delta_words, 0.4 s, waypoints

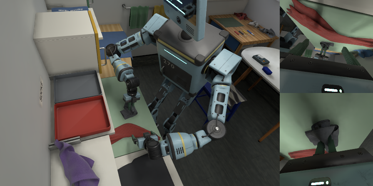R 30 980 709, 0 96 -29, 88 14 45, 12. L 108 933 479, -20 67 72, -96 0 -26, 110. Base. Camera 1012, 7 75 66, 100 -10 0

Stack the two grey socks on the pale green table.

R right 8 up 11 away 4 tipaway 0 close 6 L right 0
